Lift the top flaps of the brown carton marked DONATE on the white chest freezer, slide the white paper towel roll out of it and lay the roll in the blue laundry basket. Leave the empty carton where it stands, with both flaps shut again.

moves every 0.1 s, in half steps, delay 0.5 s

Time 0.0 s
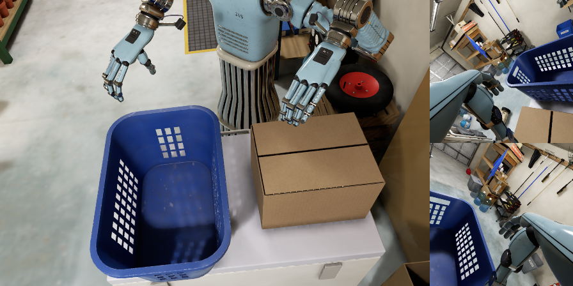C552 R428666435500600500435500424108t516523626i525655627m507655627r489656622l472656603e415635530 L542667407500600500565500576108t516477626i525345627m507345627r489344622l472344603e606673472

hold
L508504502498500501500
L520512507497498504500
R501498502 L541526512496498505500
L564540518492498507500
L578550522491496509500
L583554523492496511500
R498500501 L583554523491496509500
L583556523491496509500
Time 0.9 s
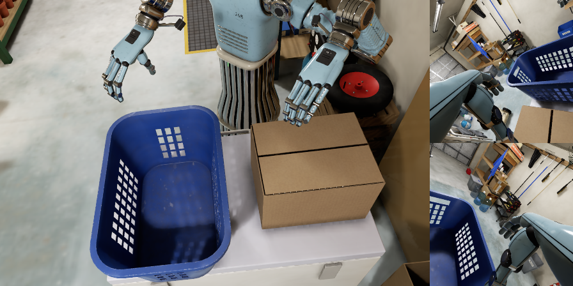C552 R428666435500600500435500424108t516523626i525655627m507655627r489656622l472656603e415635530 L547670408498600498564503577108t516477626i525345627m507345627r489344622l472344603e607680475

L586556524490496510500
L586556524490496510500
L586556524491496509500
L585556522491496509500
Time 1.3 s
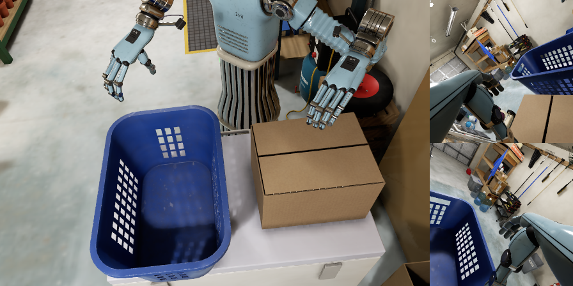C552 R428666435500600500435500424108t516523626i525655627m507655627r489656622l472656603e415635530 L564682413490599490561514578108t516477626i525345627m507345627r489344622l472344603e608700489

L585556522491496509500
L585556522491496509500
L585556522491496509500
L583556523492496511500
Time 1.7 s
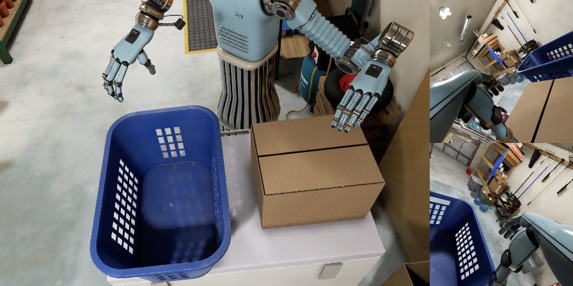C552 R428666435500600500435500424108t516523626i525655627m507655627r489656622l472656603e415635530 L583694418482596481557526578108t516477626i525345627m507345627r489344622l472344603e605713503

L580556523491494509500
L579558521491494509500
L564560513494496506500
L543562504497498504500
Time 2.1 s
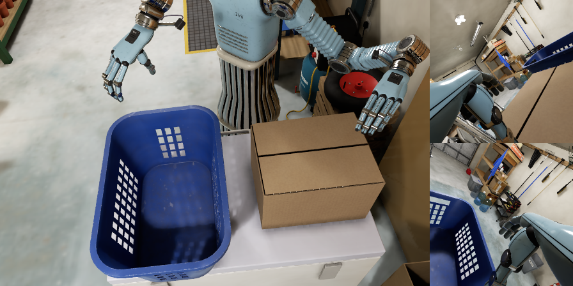C552 R428666436500600500435500424108t516523626i525655627m507655627r489656622l472656603e415635530 L602707422474593473552537577108t516477626i525345627m507345627r489344622l472344603e602719512

L524554498498498501500
L511538494
L503522496
L499508498502500499500
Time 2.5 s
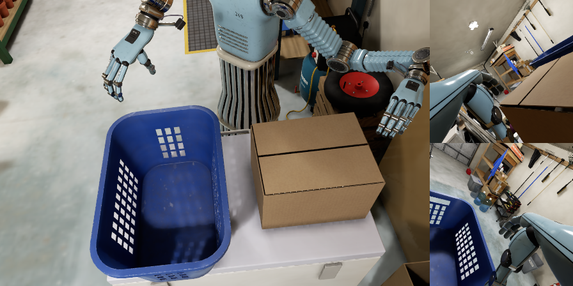C552 R428666436500600500435500424108t516523626i525655627m507655627r489656622l472656603e415635530 L618720426468588466546546576108t516477626i525345627m507345627r489344622l472344603e602720514

hold
hold
hold
hold
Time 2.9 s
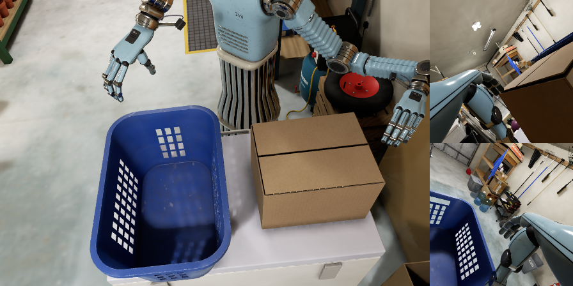C552 R428666435500600500435500424108t516523626i525655627m507655627r489656622l472656603e415635530 L622729425468588465546547575108t516477626i525345627m507345627r489344622l472344603e602720513

hold
L501498502
hold
hold
L498500501
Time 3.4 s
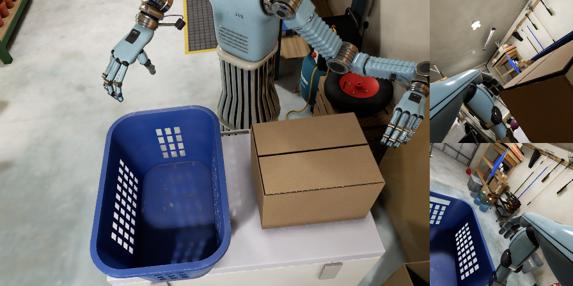C552 R428666435500600500435500424108t516523626i525655627m507655627r489656622l472656603e415635530 L622729425468588465546547576108t516477626i525345627m507345627r489344622l472344603e601720512

L491506496
L483512489
L473516483
L465516482
L469510489
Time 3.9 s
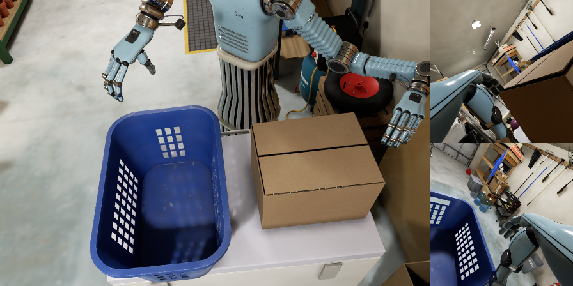C552 R428666435500600500435500424108t516523626i525655627m507655627r489656622l472656603e415635530 L622729425468588465546547576108t516477626i525345627m507345627r489344622l472344603e602720512

L475500495
L481492499
L484484500
R498500501 L486470496
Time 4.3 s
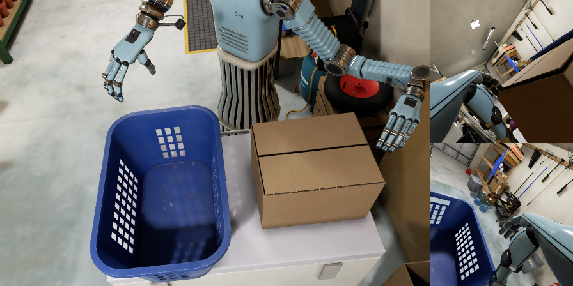C552 R428666435500600500435500424108t516523626i525655627m507655627r489656622l472656603e415635530 L616732422468588465546546576108t516477626i525345627m507345627r489344622l472344603e598723512

L490460494i502497499
L493454490i503497499e508490485
L498452492i503496499
L504466512
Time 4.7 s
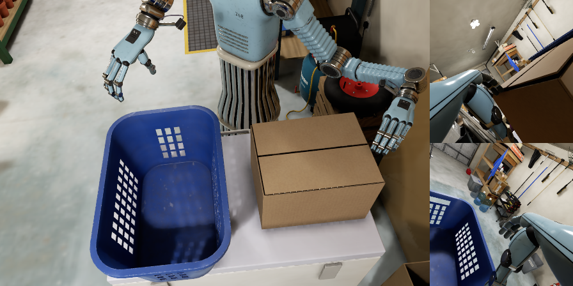C552 R428666435500600500435500424108t516523626i525655627m507655627r489656622l472656603e415635530 L613731421468588465545546576108t516477626i523347628m507345627r489344622l472344603e596725513

L506484536
L496502559i502498499
L480516568i500500499
L461530550i499501500
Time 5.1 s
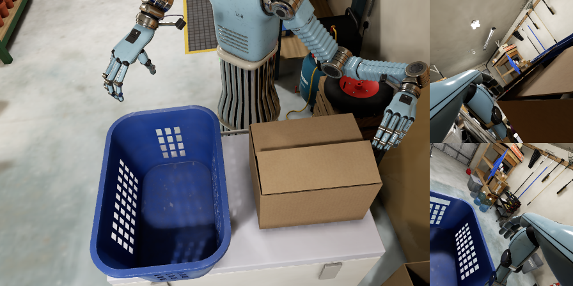C552 R428666435500600500435500424108t516523626i525655627m507655627r489656622l472656603e415635530 L612722419468588465545546576108t516477626i524346628m507345627r489344622l472344603e598723510

R498500501 L448538526i499502501
L449534498i499501501
L460520481
L479496473
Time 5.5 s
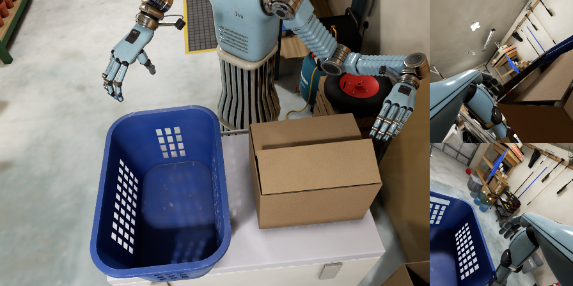C552 R428666436500600500435500424108t516523626i525655627m507655627r489656622l472656603e415635530 L611722428468588465546546576108t516477626i526343627m507345627r489344622l472344603e597724515

L493472470
L500450466e518488465
L501436461499498498500
L499432444499492494500
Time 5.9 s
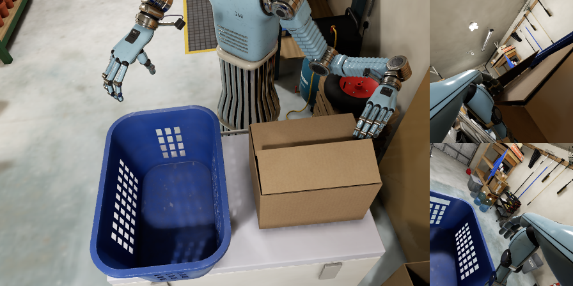C552 R428666436500600500435500424108t516523626i525655627m507655627r489656622l472656603e415635530 L601729432468588465545546576108t516477626i525345628m507345627r489344622l472344603e588731523

R500498500 L496436429498486488500
L494448417500482487500
R500500500 L491462407501480488500
L491480407502480492500
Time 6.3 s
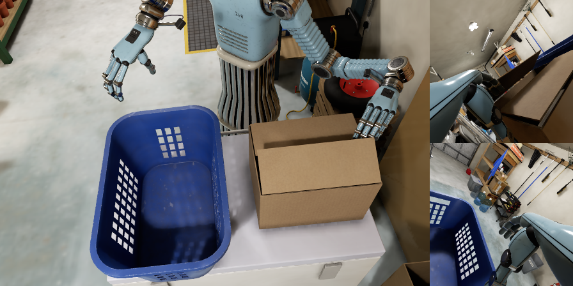C552 R428666436500600500435500424108t516523626i525655627m507655627r489656622l472656603e415635530 L599719423468588465545546576108t516477626i525345628m507345627r489344622l472344603e591729515

L495494414503484496500
L496500434502488499500e488490452
L499502455501492497500
L499502478
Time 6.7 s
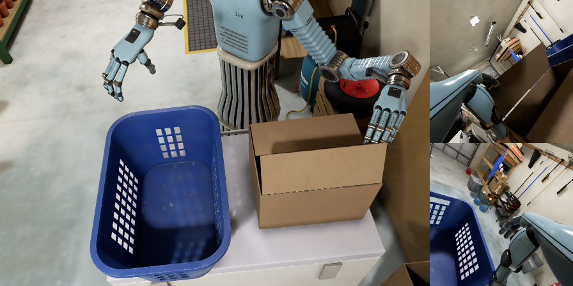C552 R428666436500600500435500424108t516523626i525655627m507655627r489656622l472656603e415635530 L599708405481591463540542582108t516477626i525345628m507345627r489344622l472344603e595724503

hold
hold
hold
L499502514508500498500
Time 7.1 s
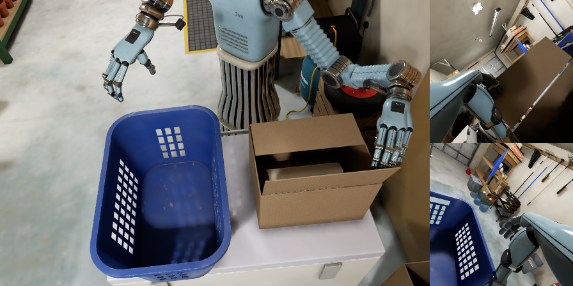C552 R428666435500600500435500424108t516523626i525655627m507655627r489656622l472656603e415635530 L598707391485592464533539586108t516477626i525344628m507345627r489344623l472344603e594721494

L496504530515500494500
L492504548523500492500
L491508559531500490500
L491510564534502486500
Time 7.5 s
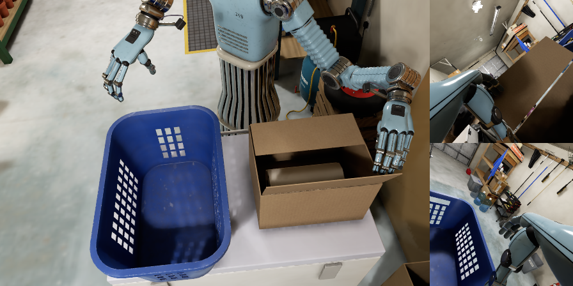C552 R428666435500600500435500424108t516523626i525655627m507655627r489656622l472656603e415635530 L598707389486592463533539586108t516477626i525344628m507345627r489344622l472344603e593721492

L490510562535502485500
L491516555536502487500
L491522546535502488500
L492528536535502488500
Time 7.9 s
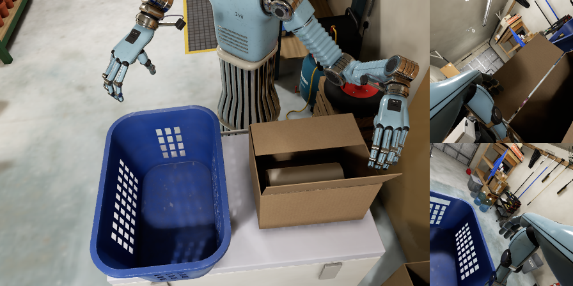C552 R428666435500600500435500424108t516523626i525655627m507655627r489656622l472656603e415635530 L597709397491597476534525591108t516477626i525345628m507345627r489344622l472344603e596719496

L494532531535500488500
L494536531533500489500e520472498
L492538532527500490500e525470512
L492530536519500494500e528472526
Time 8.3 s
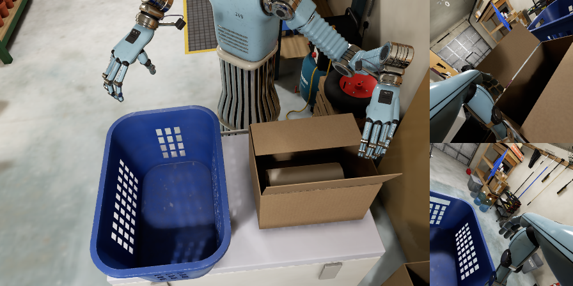C552 R428666435500600500435500424108t516523626i525655627m507655627r489656622l472656603e415635530 L595713412503600505536494593108t516477626i525345628m507345627r489344622l472344603e605712500

L494514540512500496500e525474530
L497486531505500497500e520476521
L498460522e523464508
L498442522e531444511
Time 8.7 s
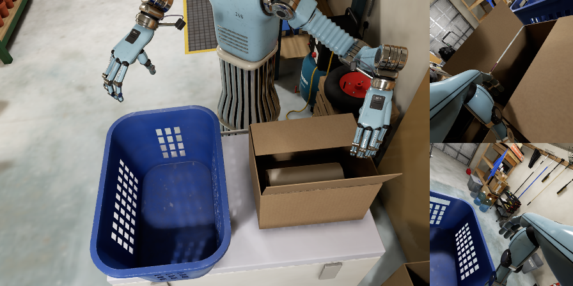C552 R428666435500600500435500424108t516523626i525655627m507655627r489656622l472656603e415635530 L594721420512595529534469589108t516477626i525345628m507345627r489344622l472344603e610706501

L497434529501502502500i501503501e534434516
L497428540e526444518
L497428554501502502500i501504501e523452531
L499436569499508507500e517466541
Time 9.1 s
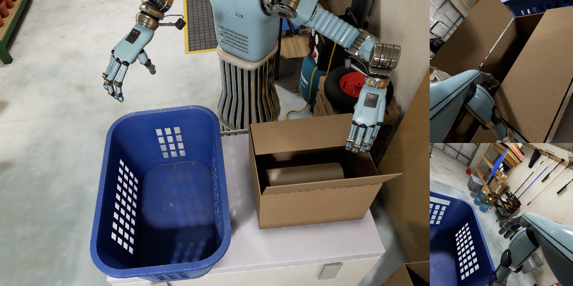C552 R428666435500600500435500424108t516523626i525655627m507655627r489656622l472656603e415635530 L594719427514593534533463587108t516477626i524343627m507345627r489344622l472344603e616699505

R499500503 L503446582498512513500
L507464594498514517500
L508484603499518519500e497516588
L508504603499518519500i500501501e490524599
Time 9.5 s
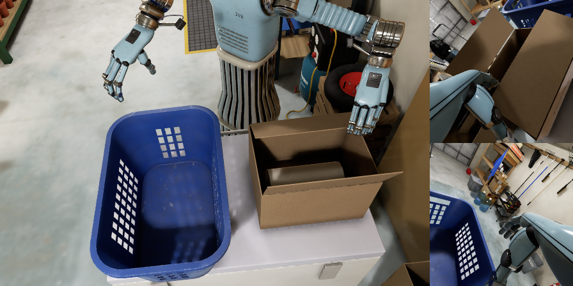C552 R428666435500600500435500424108t516523626i525655627m507655627r489656622l472656603e415635530 L593703435514593534534464587108t516477626i525344627m507345627r489344622l472344603e622687510

L507522601499516519500
L506546590500516521500
L506562579500518521500e456542587
L507572567501516518500e456534578
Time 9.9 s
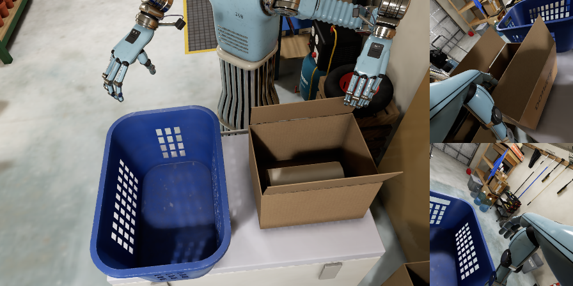C552 R428666435500600500435500424108t516523626i525655627m507655627r489656622l472656603e415635530 L594695455506595530547471583108t516477626i525346627m507345627r489344622l472344603e623689526

L505570556502512517500
L503546539502508512500i500499500
L501516518501506506500i500499500
L497482490501500502500
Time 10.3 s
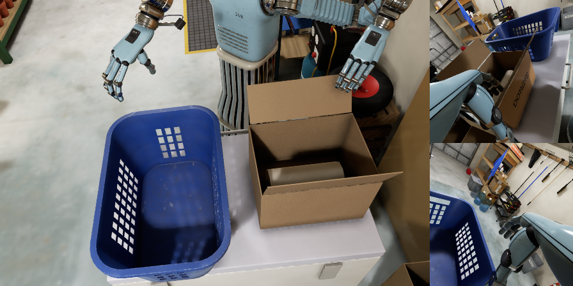C552 R428666436500600500435500424108t516523626i525655627m507655627r489656622l472656603e415635530 L595704475496596527561481577108t516477626i525346628m507345627r489344622l472344603e615699545

L489456463501492497500
L475462436501484493500
L462484416500476491500
L453496409499470489500
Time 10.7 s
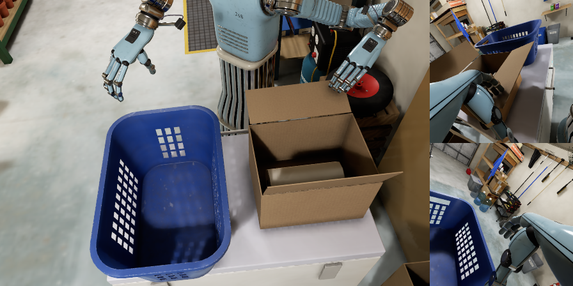C552 R428666436500600500435500424108t516523626i525655627m507655627r489656622l472656603e415635530 L595714484489595528568487572108t516477626i525345628m506345627r489344622l472344603e608705553

L452498408496468488500e515498440
L452498408496470488500e516494428
L454498407496470488500e518486420
L453498405496470488500
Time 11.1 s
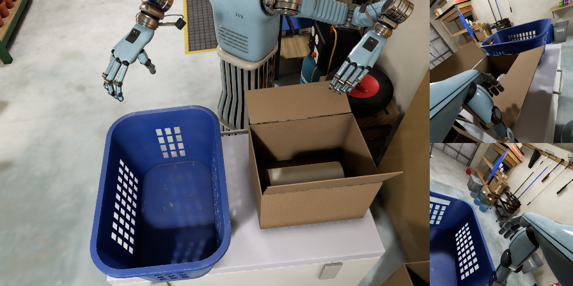C552 R428666436500600500435500424108t516523626i525655627m507655627r489656622l472656603e415635530 L590707471490596528559483579108t516477626i525345628m506345627r489344622l472344603e614701545

L451498406496470488500
L451496406494468489500
L451496406494468489500
L452498408496470488500
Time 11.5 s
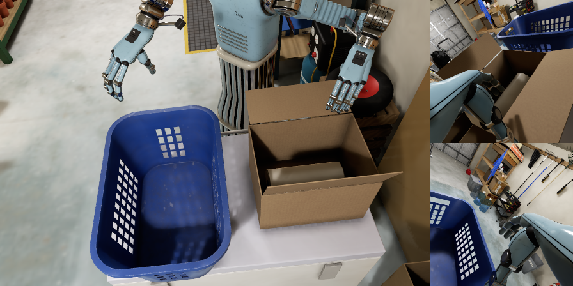C552 R428666436500600500435500424108t516523626i525655627m507655627r489656622l472656603e415635530 L580707450493596525537479590108t516477626i525345628m507345627r489344622l472344603e619698529

L453502409496472488500
L457520425500478491500
L464538447504484495500e471482434
L474542469505492497500e478502460
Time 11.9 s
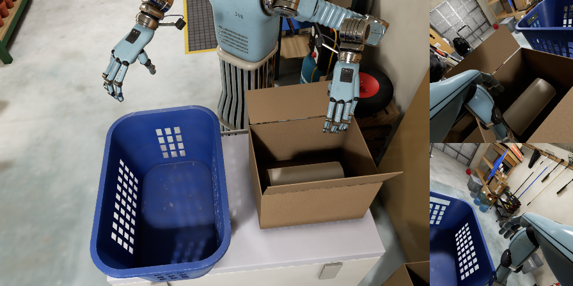C552 R428666436500600500435500424108t516523626i525655627m507655627r489656622l472656603e415635530 L571707432495597523516478596108t516477626i525345628m506345627r489344622l472344603e621692512

L483538486504498500500
L494524497
hold
hold
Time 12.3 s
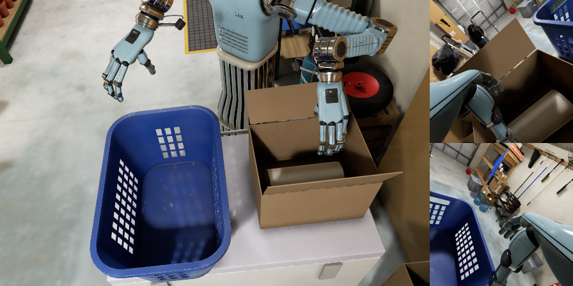C552 R428666436500600500435500424108t516523626i525655627m507655627r489656622l472656603e415635530 L560711413499597525495475597108t516477626i525345628m507345627r489344622l472344603e615679485

hold
hold
hold
hold
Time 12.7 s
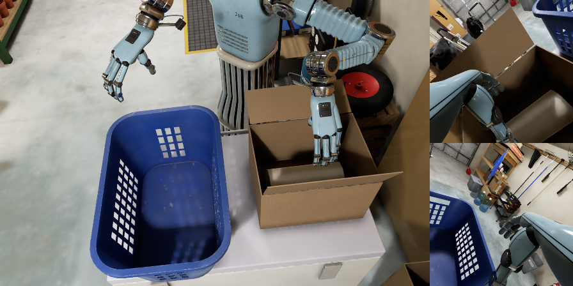C552 R428666435500600500435500424108t516523626i525655627m507655627r489656622l472656603e415635530 L558716411499596528494472596108t516477626i525345628m506345627r489344622l472344603e613680483

L497500499
hold
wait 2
Li500500499
Lt500502499i500497498m500499499
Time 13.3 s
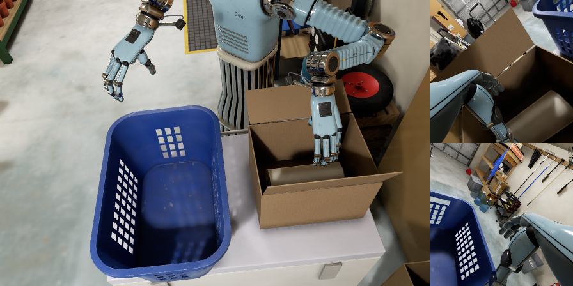C552 R428666436500600500435500424108t516523626i525655627m507655627r489656622l472656603e415635530 L558716411498596527494473596108t516477626i525345628m506345627r489344622l472344603e613681483

Lt500506498i500492495m500495497r500497498l500499499
Lt500510496i500488493m500490494r500492495l500496496
Lt500513493i500488492m500488492r500488493l500493493
Lt500510494m500490494r500488493l500491491
Lt500505496l500494494
Ll499494494
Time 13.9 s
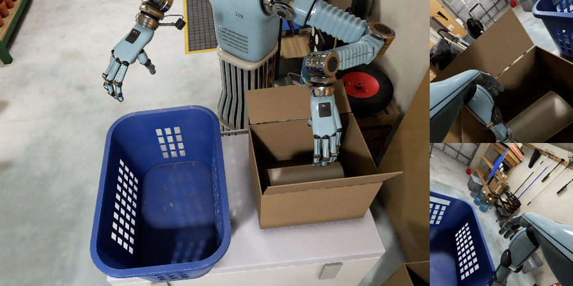C552 R428666436500600500435500424108t516523626i525655627m507655627r489656622l472656603e415635530 L558716411498596527494473596108t516476627i525343627m507344627r489344622l472344603e613680483

Lr500499499
L498502501
R492500507 L498512501
R482500517 L498524501503500501500
